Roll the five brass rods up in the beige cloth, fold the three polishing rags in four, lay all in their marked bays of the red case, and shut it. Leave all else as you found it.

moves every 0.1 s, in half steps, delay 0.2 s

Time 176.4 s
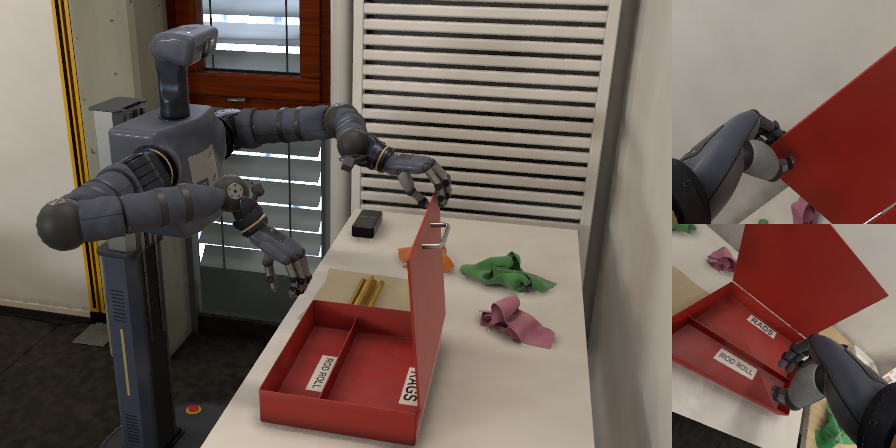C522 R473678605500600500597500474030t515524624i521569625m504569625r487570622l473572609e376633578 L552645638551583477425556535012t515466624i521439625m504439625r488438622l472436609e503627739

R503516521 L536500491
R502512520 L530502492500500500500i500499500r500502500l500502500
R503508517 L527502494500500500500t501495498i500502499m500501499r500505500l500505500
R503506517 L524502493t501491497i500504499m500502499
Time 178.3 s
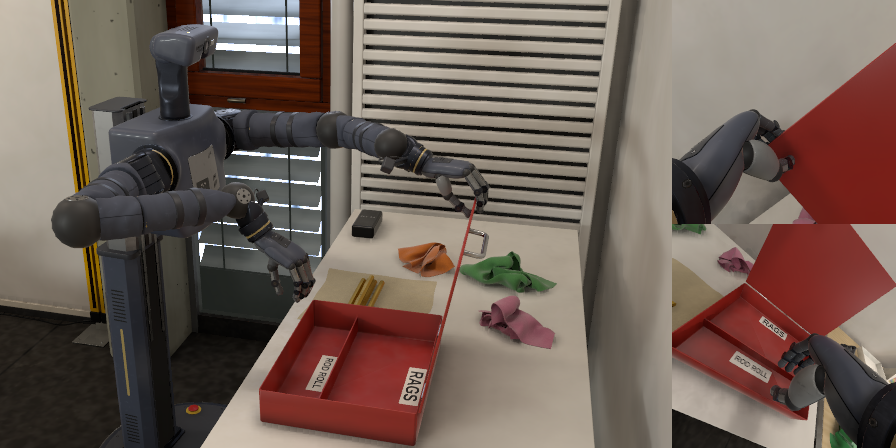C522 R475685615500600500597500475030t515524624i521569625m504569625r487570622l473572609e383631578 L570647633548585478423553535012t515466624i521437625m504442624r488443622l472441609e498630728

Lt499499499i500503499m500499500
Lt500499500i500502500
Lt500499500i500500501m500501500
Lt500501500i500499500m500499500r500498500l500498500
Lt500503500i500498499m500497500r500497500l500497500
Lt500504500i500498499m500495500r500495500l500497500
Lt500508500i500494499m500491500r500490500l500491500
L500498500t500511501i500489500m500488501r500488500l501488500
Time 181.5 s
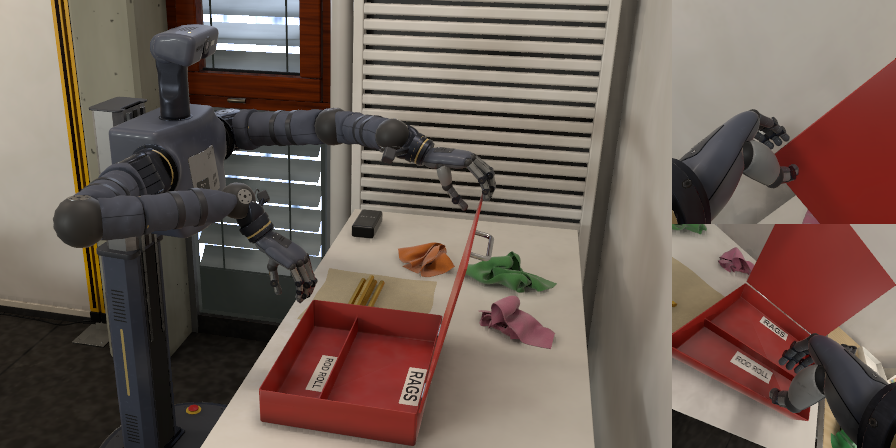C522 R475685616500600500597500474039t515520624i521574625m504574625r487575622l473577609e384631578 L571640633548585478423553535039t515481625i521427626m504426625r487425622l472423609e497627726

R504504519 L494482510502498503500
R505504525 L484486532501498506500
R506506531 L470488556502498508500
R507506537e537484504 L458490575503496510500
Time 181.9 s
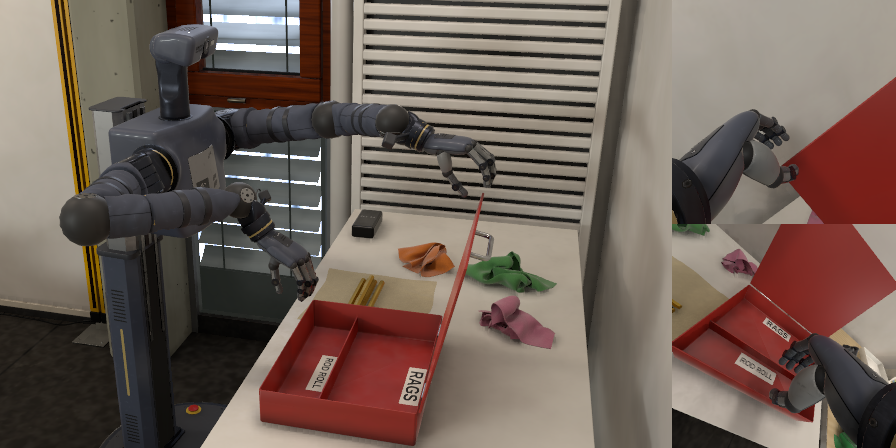C522 R476686620500600500597500474040t515519624i521574625m504574625r487575622l473577609e387630578 L570633634547586479422552536039t515481625i521426626m504426625r487425622l472423609e496622726

R507506540e541480507 L452492585504496511500
R507506540 L453494582506498510500
R506508538 L455498579506498510500
R506508535 L459508574504496511500
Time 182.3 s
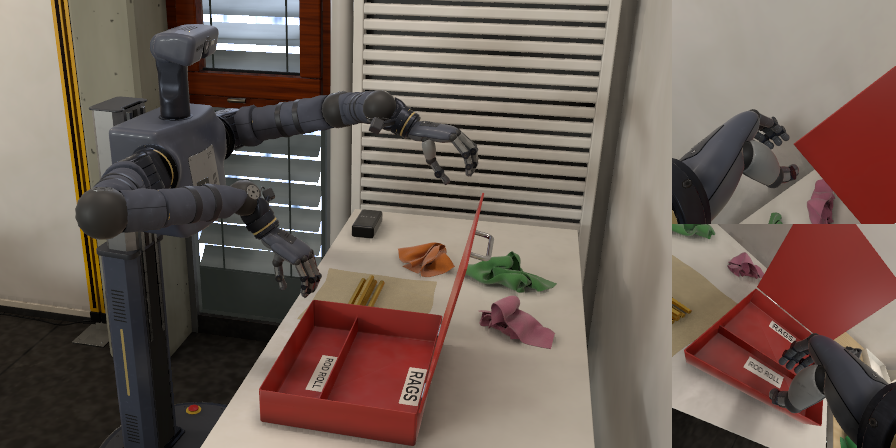C522 R477688627500600500597500475040t515519624i521574625m504574625r487575622l473577609e395627578 L561631649542589482418546534040t515481625i521426626m504426625r487425622l472423609e503620743

R507508537 L463516572504496511500e507496565
R507508540 L466528573505496513500
R505506541 L467536574505496513500
R505506541 L467548574504496511500
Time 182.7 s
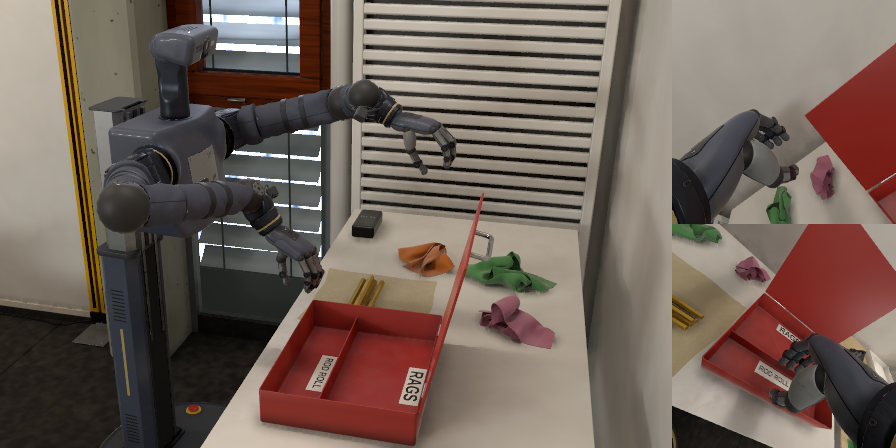C522 R479690636500600500597500474040t515519624i521574625m504574625r487575622l473577609e404625580 L552633665536592485414539534040t515481625i521426626m504426625r487425622l472423609e505619759

R505508541 L468554576504494511500
R505508541 L468560576505494513500
R505508541 L467566574505496513500e493526568
R505510541 L466570570504496511500e490528568
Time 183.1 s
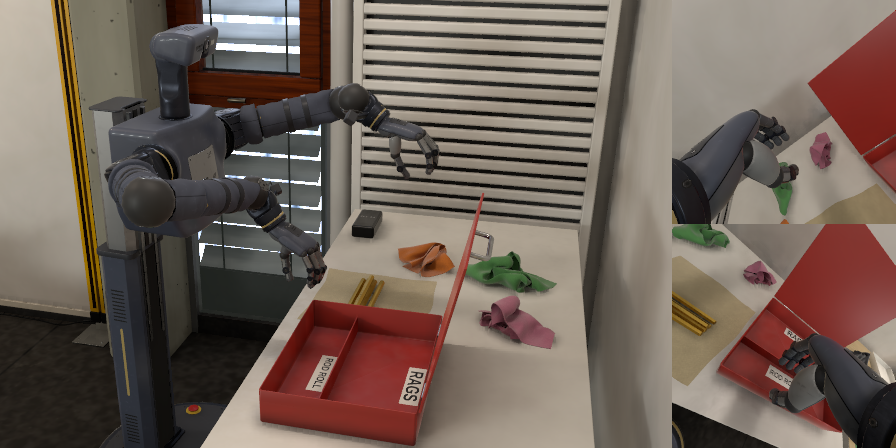C522 R480691645500600500597500474040t515519624i521574625m504574625r487575622l473577609e415624583 L545642682529595489410531532040t515481625i521426626m504426625r487425622l472423609e506624775

R505510541 L467572567504496511500e488532564
R505510541 L468572565505496513500e486530556
R505510541 L466572561505494513500e485532555
R506510538 L465570555504494511500e484526548
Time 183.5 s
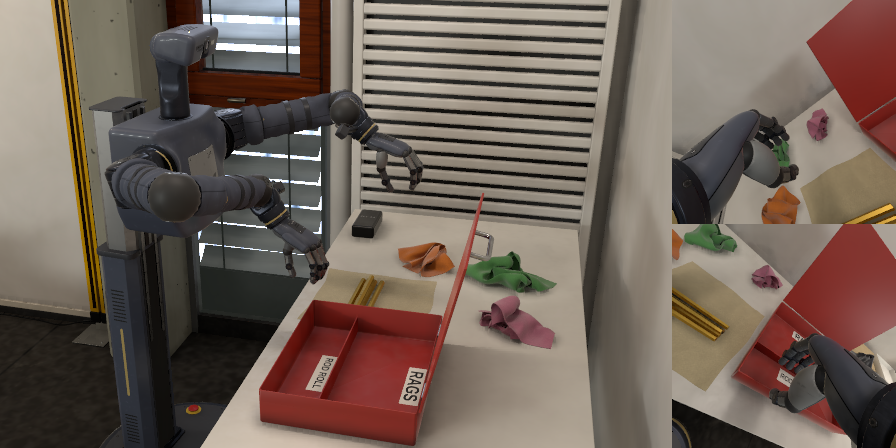C522 R481693654500600500597500474040t515519624i521574625m504574625r487575622l473577609e425623588 L537658698521597493407523530040t515481625i521426626m504426625r487425622l472423609e504630789

R505512536 L463568549504496511500
R502514536 L464564541504496511500
R504514535 L464560537503496510500
R504518535 L462556531502498508500
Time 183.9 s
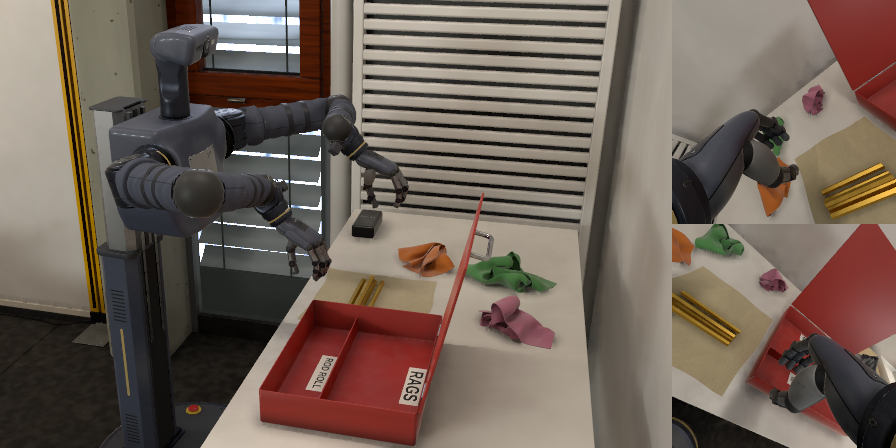C522 R482696662500600500597500475040t515519624i521574625m504574625r487575622l473577609e436624594 L529673711513599496405514527040t515481625i521426626m504426625r487425622l472423609e501636800

R503520533 L461554529
R503520533 L461554529502500503500
R504522532 L460554527502500503500
R504526532e532512532 L461554525500500504500
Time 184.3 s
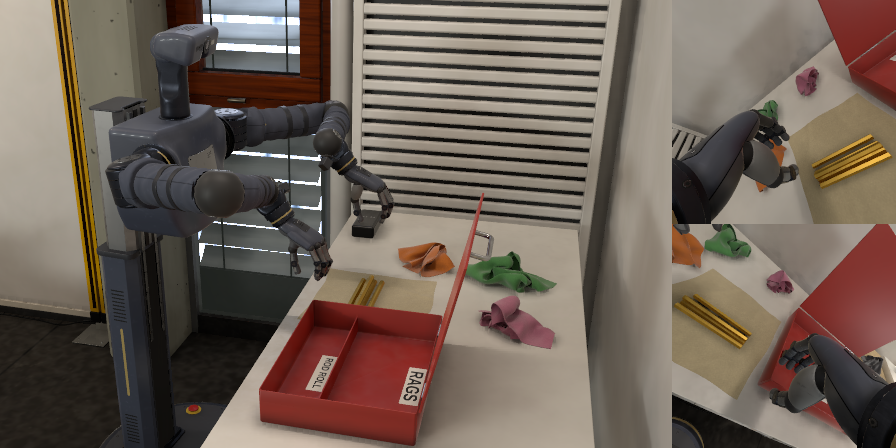C522 R483700670500600500597500475040t515519624i521574625m504574625r487575622l473577609e444626601 L521686718508600498403508525040t515481625i521426626m504426625r487425622l472423609e497642807

R502530531 L461554525500500504500e484518521
R503530530 L461552525502500503500e486516520
R503532530 L462552522502500503500e487522517
R502534529 L463554519500500504500e486524515
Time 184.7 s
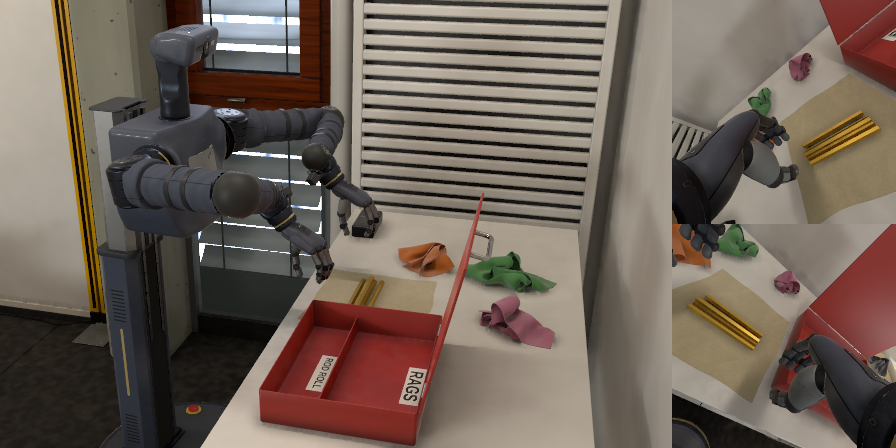C522 R484706677500600500597500474040t515519624i521574625m504574625r487575622l473577609e451630608 L512698724505600499403505525040t515481625i521426626m504426625r487425622l472423609e494647812

R502536529 L463554519500500504500e486522512
R502536529 L462552517
R501536527 L464552514502500503500
R502528520 L471542510
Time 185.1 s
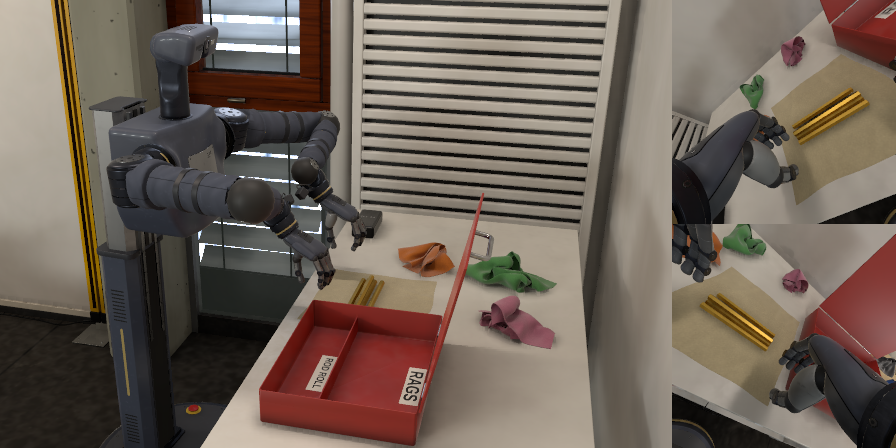C522 R485713684500600500597500474040t515519624i521574625m504574625r487575622l473577609e457635615 L503710729502600499403502525040t515481625i521426626m504426625r487425622l472423609e491652815

R501520513 L478530506
R500512507 L488514502
hold
L500500500
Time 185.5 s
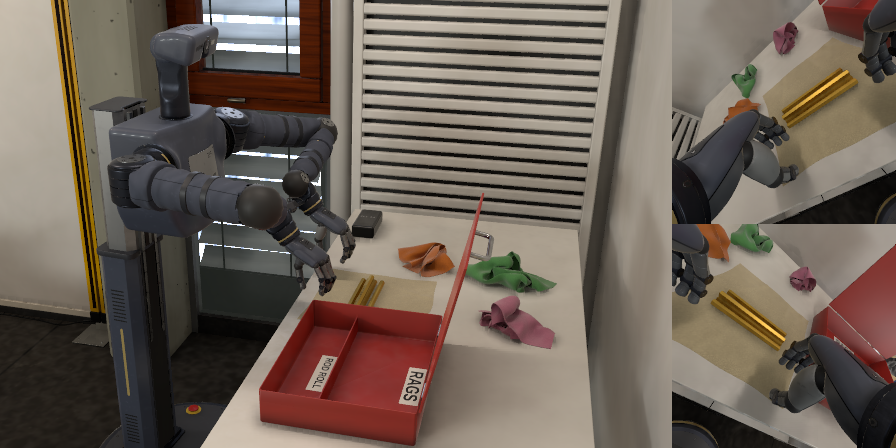C522 R485719688500600500597500475040t515519624i521574625m504574625r487575622l473577609e460641620 L497719731501600500403501525040t515481625i521426626m504426625r487425622l472423609e489657816

hold
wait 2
R499506498499496498500t500506500i500495500m500495500r500494500l500494500 L501506502500506500500t500494500i500506500m500505500r500505500l500504500
R498514497499492498500 L503516505499510498500
R497524495501486497500t500506500i500495500m500495500r500494500l500494500 L503524510499514498500t500494500m500505500r500505500l500504500
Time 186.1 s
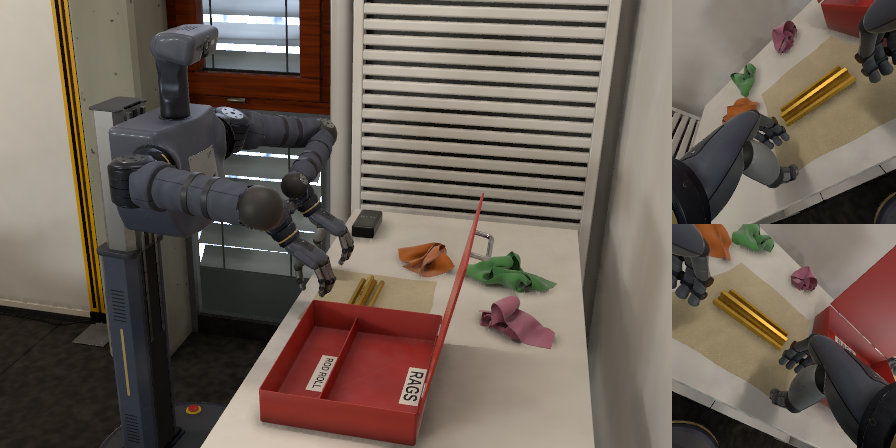C522 R485720689500600500597500475040t515519624i521574625m504574625r487575622l473577609e460641620 L496720731501600500403501525040t515481625i521426626m504426625r487425622l472423609e489658816

R498528492500482496500t500501500i500499500m500499500r500496500l500496500 L503526510498516497500t500496499i500503499m500501499r500504500l500505500
R496528493499482494500t501511498i500494499m500497499 L505526509497518495500t501484496i499508498m500505499r500503500
R497524495500482496500t500502500i500497500m500497500l500499500 L504524507499518494500t500494499i500503500m500502500
R498520497501486497500t501511497i500494499m500496499 L500520504500514496500t501487496i500507498m500504499
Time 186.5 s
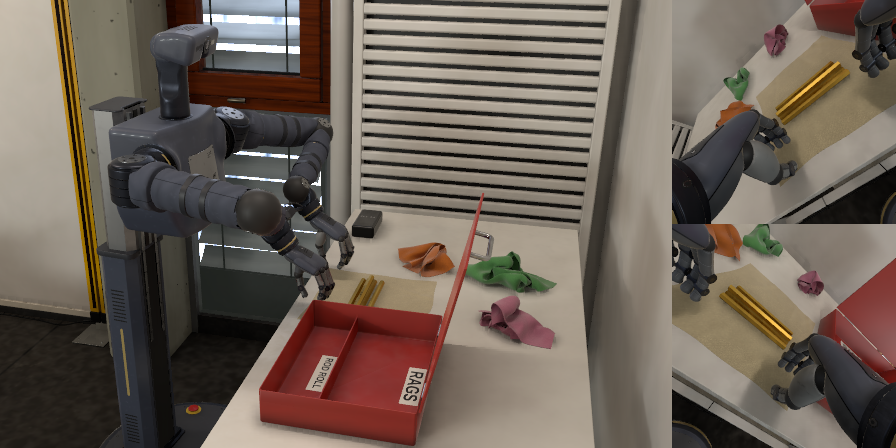C522 R485725688502600500599498484029t515525624i521569625m504569625r487568622l473570609e459643618 L497725733502600499406502534027t515474625i521432625m504431625r488431622l472428609e485658820

R499516498501490497500t499497501i500501501m500499501 L499516503499508498500t499508502i500497501m500500501
R500514500i500501500 L501514502
R500512500m500501500 L500512500500502500500m500499501
R500510500 L499510498t500504501
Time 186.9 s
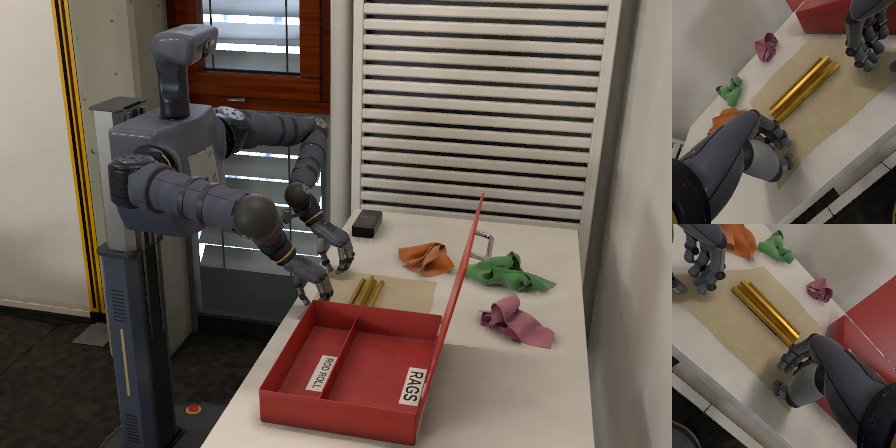C522 R485729687505600500600495495017t516533623i521564625m504566625r487567622l473569609e458645616 L498729734505600498410505544011t516463622i521438624m504435625r488433622l472431609e482658823

R500508500t500499500 L500508500
R500506500 L500506500
hold
hold
